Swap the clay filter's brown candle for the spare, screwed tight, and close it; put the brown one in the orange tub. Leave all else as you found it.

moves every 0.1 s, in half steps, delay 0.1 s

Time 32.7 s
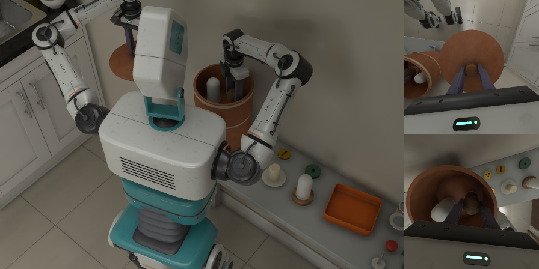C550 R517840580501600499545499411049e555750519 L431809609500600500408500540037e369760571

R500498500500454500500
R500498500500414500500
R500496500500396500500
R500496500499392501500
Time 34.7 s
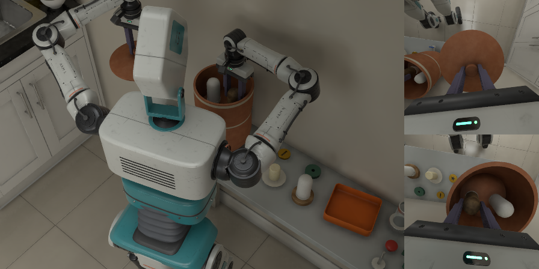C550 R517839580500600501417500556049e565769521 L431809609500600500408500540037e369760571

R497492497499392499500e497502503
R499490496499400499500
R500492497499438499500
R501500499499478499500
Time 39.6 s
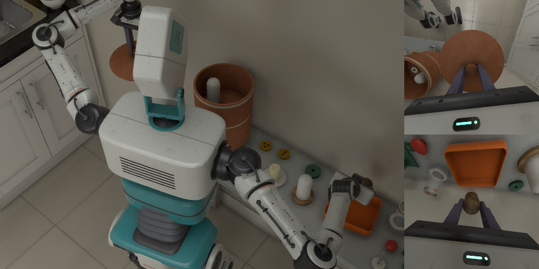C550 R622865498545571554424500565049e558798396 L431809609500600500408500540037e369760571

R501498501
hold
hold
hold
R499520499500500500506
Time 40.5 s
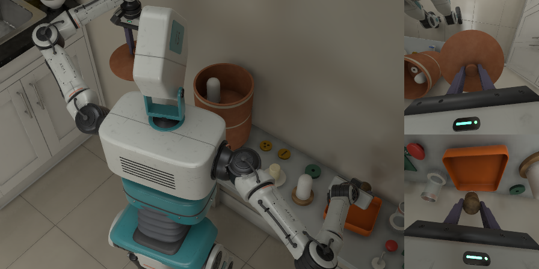C550 R622872498545571554424500565049e560800398 L431809609500600500408500540037e369760571

R499550496499498499500e499532507
R494536491497498500500e499518504
R490526487497500503500e497506500
R487522484496500504500
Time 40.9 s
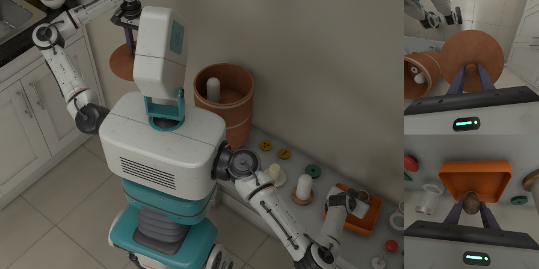C550 R621884497545571554423500564050e560806399 L431809609500600500408500540037e369760571

R485522482493500507500
R485526479490500510506
R486526480490500510500
R487528482490502507500
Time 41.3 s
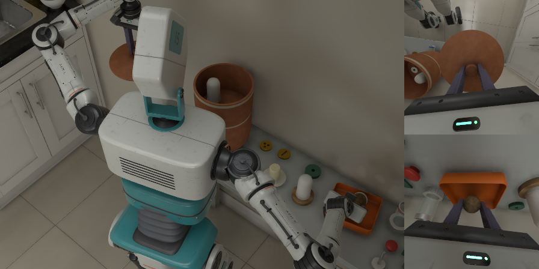C550 R618888493542575551423500564050e560804399 L431809609500600500408500540037e369760571

R487528484489502508500
R490524487490500510500
R493522490491498508500
R496512496
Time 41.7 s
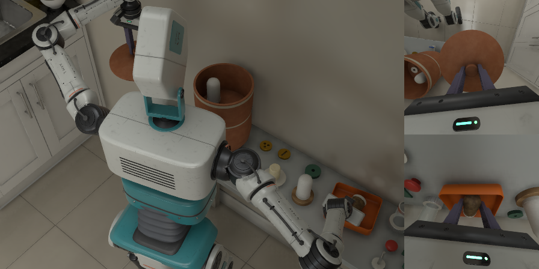C550 R616895490537582544423500564050e565801401 L431809609500600500408500540037e369760571

hold
R499500499
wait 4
R499502499
hold
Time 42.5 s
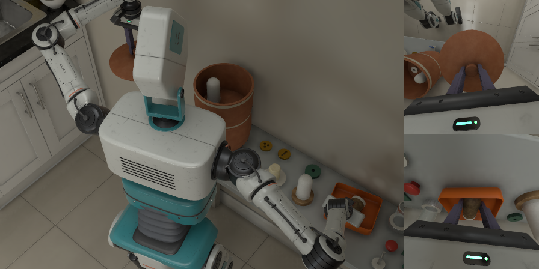C550 R615896489536583543423500564049e565801401 L431809609500600500408500540037e369760571

hold
hold
R500502500499500501517
hold
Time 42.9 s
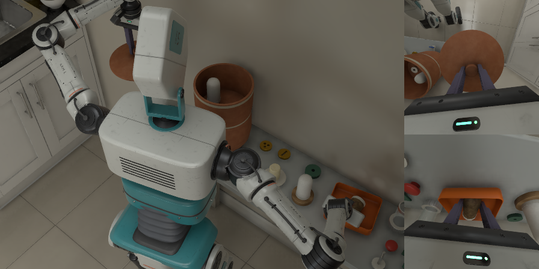C550 R615896489536583543423500564049e565801401 L431809609500600500408500540037e369760571

hold
hold
R501488499499500501500
R500466497493500504500e513464504
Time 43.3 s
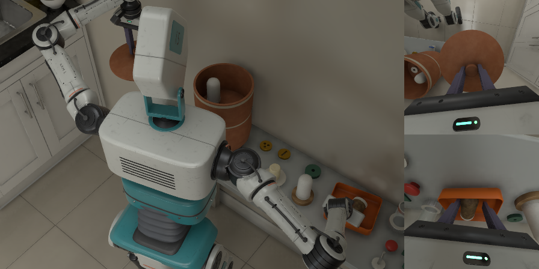C550 R615895489535583542423500564066e566800402 L431809609500600500408500540037e369760571

R499442496487500510500e521442510
R497422497483502514500e517448509
R493408499480500517500e510466504
R489402500479500518500e511482509 Le500500500
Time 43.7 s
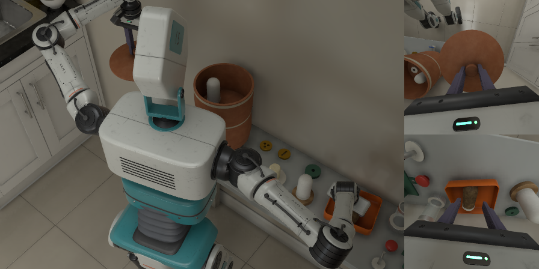C550 R615881489529590533424500565066e568791403 L431809609500600500408500540037e369760571

R475408508477500520500e527492521
R453420524477500520500e542498540
R435440539477502520500e555500555
R422464549480502517500e562502568
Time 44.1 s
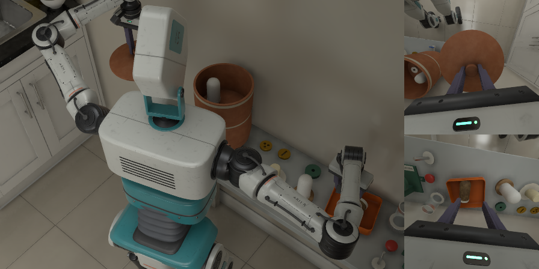C550 R607862492515597518423500564066e573788407 L431809609500600500408500540037e369760571

R415478556482502515500
R413486558482502515500
R421502553486502511500
R432530548491502508500
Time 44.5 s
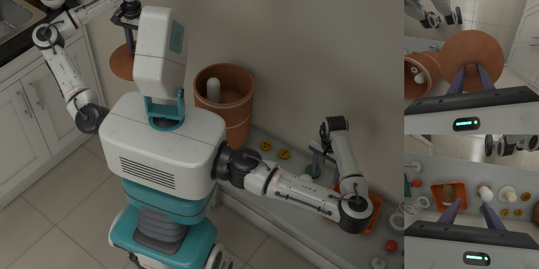C550 R588858505504600503424501566066e587788425 L431809609500600500408500540037e369760571

R446544537496502507500
R467542524
R483528511
R494512503
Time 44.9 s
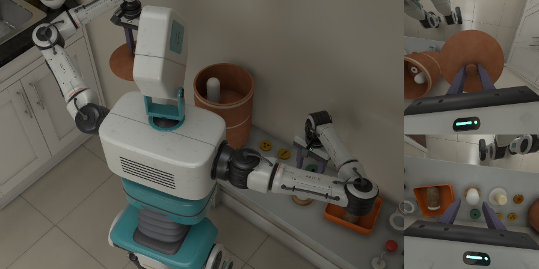C550 R578867512500600500425500566066e593790439 L431809609500600500408500540037e369760571

hold
R500500500500500500500
hold
hold
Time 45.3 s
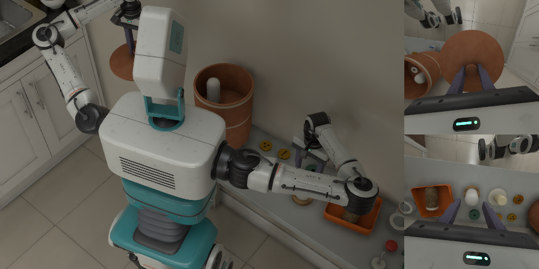C550 R577867512500600500425500566066e593790439 L431809609500600500408500540037e369760571

R501516499
R501534499
R500548500
R500552500
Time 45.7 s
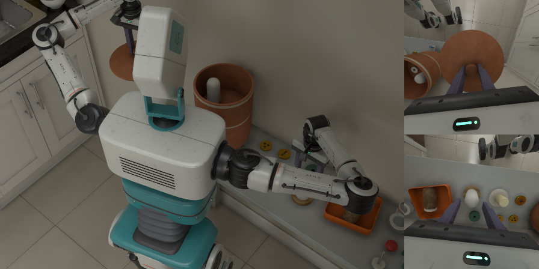C550 R578872512500600500425500566066e593790440 L431809609500600500408500540037e369760571

R501546501
R501534499
R500518500
R500506500
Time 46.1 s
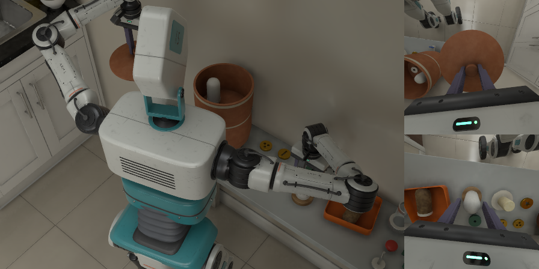C550 R578881512500600499425500566066e593792442 L431809609500600500408500540037e369760571

hold
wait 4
R500498500
hold
hold
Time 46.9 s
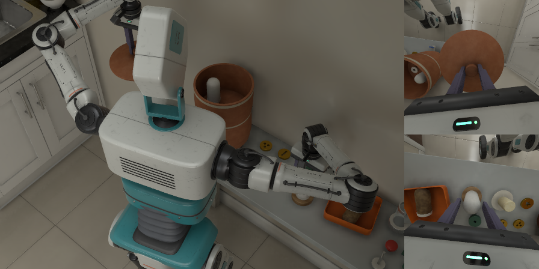C550 R578881512500600500425500566066e593792442 L431809609500600500408500540037e369760571

hold
R500500497500500500460
R500500497500500500460
R500500500500500500460
R500500500
R500500500500500500460
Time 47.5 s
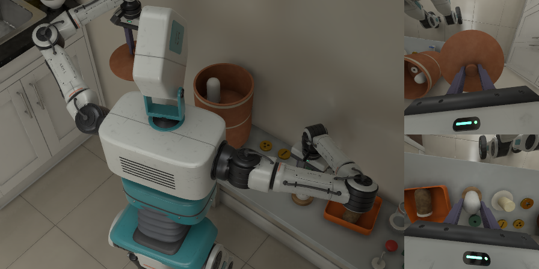C550 R578881512500600500425500566049e593792442 L431809609500600500408500540037e369760571

R501500499500500500490
R501490499500500500490
R501474499500500500490
R500450500
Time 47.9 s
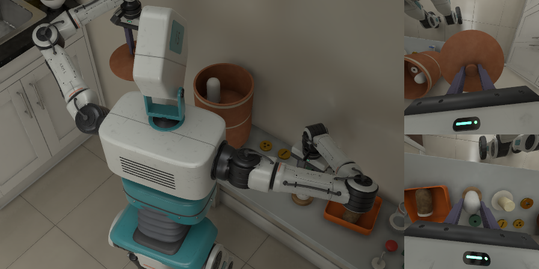C550 R578880512500600499425500566049e593792442 L431809609500600500408500540037e369760571

R500428500
R500412500500496500500
R500404500500490500500
R497402500500484500500
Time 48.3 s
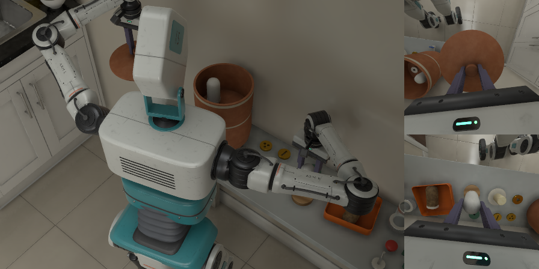C550 R578860512500600500423500564049e592789439 L431809609500600500408500540037e369760571

R494402503500480500500
R486404514500478500500
R476408527500476500500
R464418538500472500500e512478567
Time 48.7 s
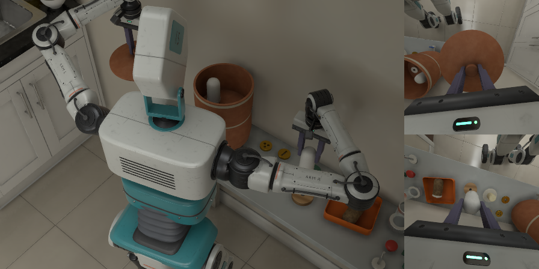C550 R575839515500600500413500550049e594787444 L431809609500600500408500540037e369760571

R456430549500472500500e511470582
R447440558500472500500e508470591
R442446561500470500500e501470595
R440448562500470500500
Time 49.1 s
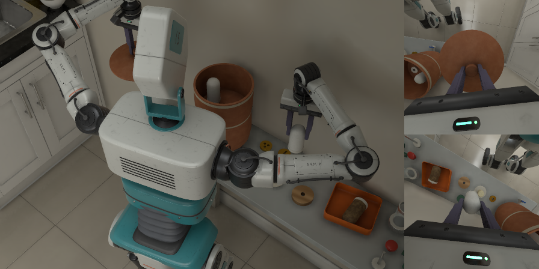C550 R563825528500600500404500529049e596780464 L431809609500600500408500540037e369760571

R440448562501470501500
R440448562501468501500e477452585
R440450562501468501500e469438576
R442450563503470500500e463440571
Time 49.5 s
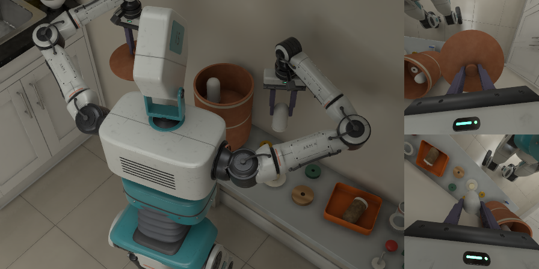C550 R550813542500600499400500505049e591770484 L431809609500600500408500540037e369760571

R440452565503470500500e457452573
R439458566500470500500e452462576
R437466568500470500500
R436478572503472500500
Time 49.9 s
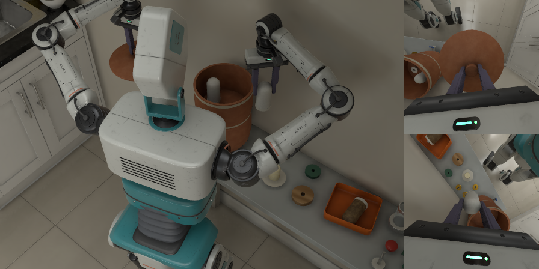C550 R538805555500600499401500484049e583762497 L431809609500600500408500540037e369760571

R435488573503472500500
R437496573501474501500
R440502570501476501500
R449504559503478500500
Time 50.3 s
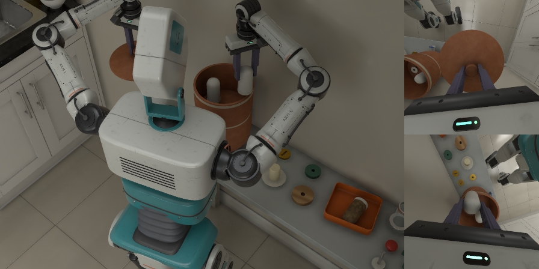C550 R524803571500600499407499464049e569759513 L431809609500600500408500540037e369760571

R463502542503482500500
R480500525503486500500
hold
R500500500500500500500
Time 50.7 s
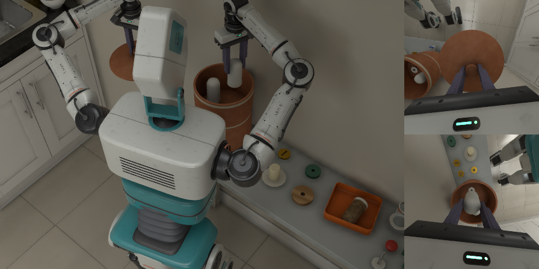C550 R517803580500600500412500452049e559760522 L431809609500600500408500540037e369760571

hold
hold
R501520499
R501546499
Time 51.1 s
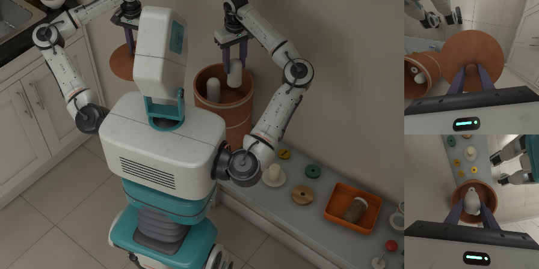C550 R517804580500600500412500453049e559760522 L431809609500600500408500540037e369760571

R501570501e517528500
R500586500e518534502
R499588499
R500580500
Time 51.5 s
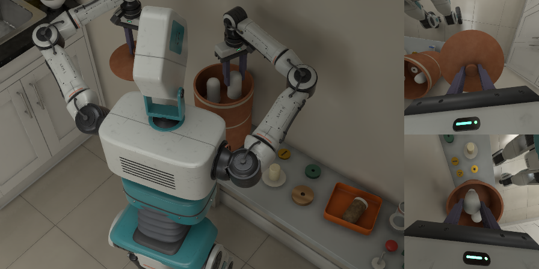C550 R517821580500600500412500453049e563766522 L431809609500600500408500540037e369760571

R500568500
R500556497
R500538497
R500522500
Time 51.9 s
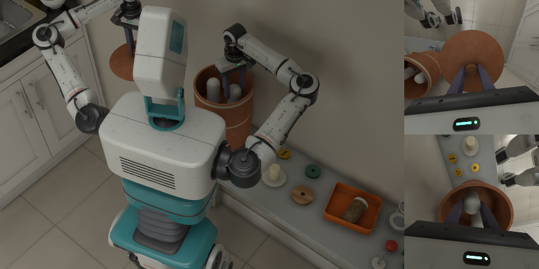C550 R517835580500600500412500453049e565774523 L431809609500600500408500540037e369760571

R500516500
R500512500
R501506499
hold
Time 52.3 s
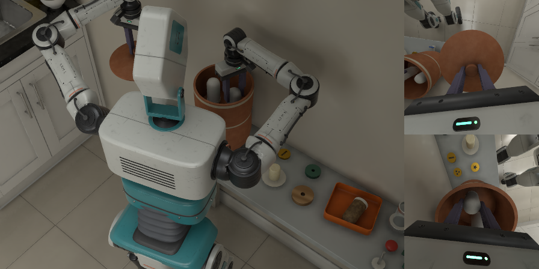C550 R517839580500600500412500453049e566776523 L431809609500600500408500540037e369760571

hold
R500498497500546500500
R500500497500592500500
R500500497500606500500e499488499
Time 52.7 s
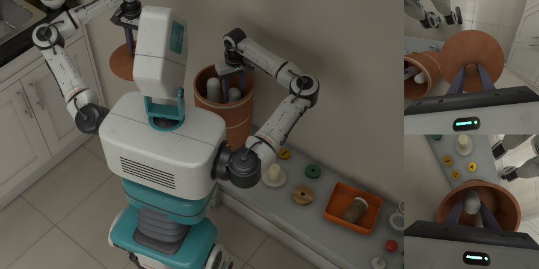C550 R517839580500600500403500476049e566776523 L431809609500600500408500540037e369760571

R500500497500608500500
R500502497500608500500
R499502499500608500500
R499502499500608500500
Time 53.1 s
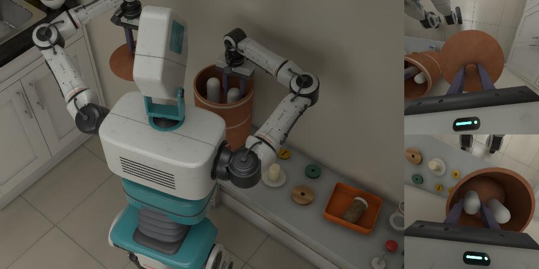C550 R517839580500600500422500563049e566774522 L431809609500600500408500540037e369760571

R497502497500608500500e496484499
R496502499500610500500
R496502499500610500500
R497502500500608500500
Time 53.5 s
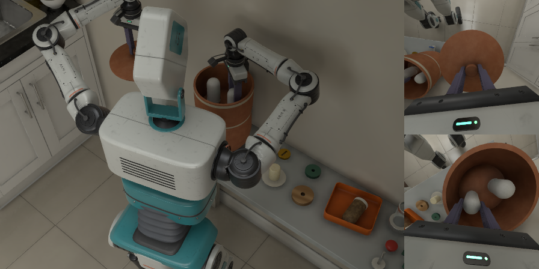C550 R517839580500600500484500599049e565771522 L431809609500600500408500540037e369760571

R497502500500608500500
R496502501500608500500
R496502501500608500500e493484501
R497502503500608500500
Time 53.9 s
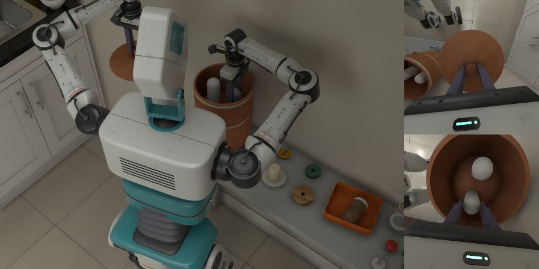C550 R517839579500600500562500578049e565769521 L431809608500600500408500540037e369760571

R497502503500608500500
R497502503500608500500
R499502504500608500500e490482501
R499502504500608500500
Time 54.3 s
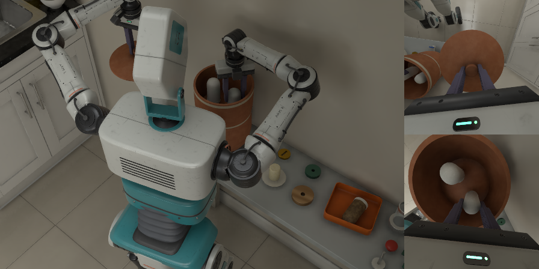C550 R517839579500600500600500507049e564766521 L431809608500600500408500540037e369760571

R499502504500610500500
R500502503500610500500
R500502503500608500500
R500502503499608499500e486478500
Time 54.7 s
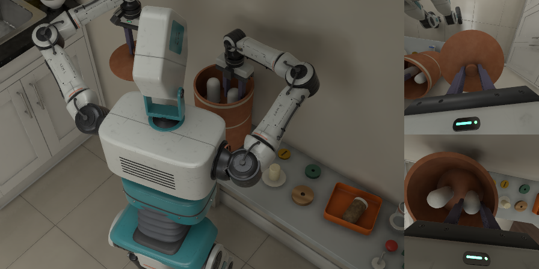C550 R517839579500600500572500431049e563762521 L431809609500600500408500540037e369760571

R501502501499608499500
R501502501499610499500
R501502501499610499500
R503502500499608499500
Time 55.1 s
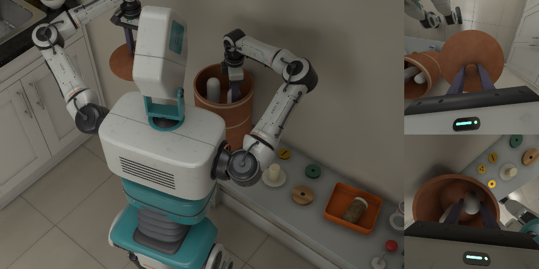C550 R517840580500600500498500400049e560758520 L431809609500600500408500540037e369760571

R503502500499600499500
R503502500499562499500
R501502499499522499500
hold
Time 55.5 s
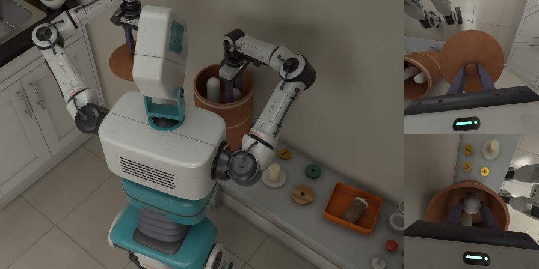C550 R517840580500600500443500418049e558754520 L431809609500600500408500540037e369760571

hold
R501502499499498499511
hold
hold
R501502499
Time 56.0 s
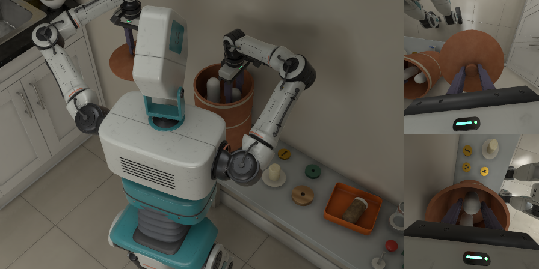C550 R517840580500600500442500418060e558754520 L431809609500600500408500540037e369760571

R501500499500492500500
R500500500500454500500
R500498500500412500500
R500498500500396500500
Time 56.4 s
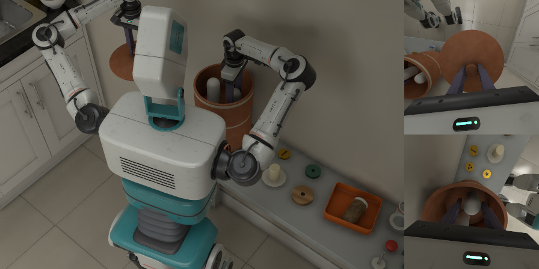C550 R517840580500600500464500407060e559755520 L431809609500600500408500540037e369760571

R501500499500392500500
R500500497499392501500e507516501
R499500499499392501500
R500498500501392501500
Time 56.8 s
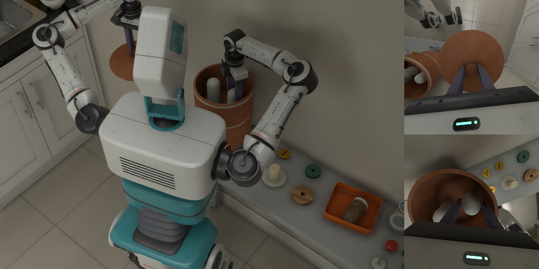C550 R517840580500600499544499410060e561760521 L431809609500600500408500540037e369760571

R500500500501392501500
R500500500500392500500
R500500500500392500500
R501498499500392500500
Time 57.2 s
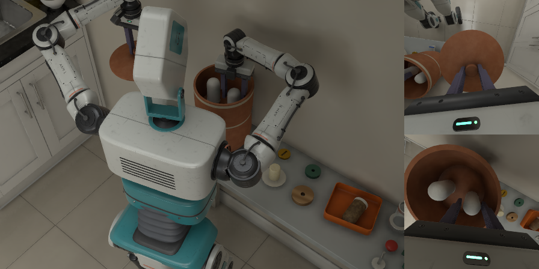C550 R517840580500600500598500482060e563765521 L431809609500600500408500540037e369760571

R500500497500392500500e504510501
R499500499501392501500
R500500500500392500500
R501498501500392500500
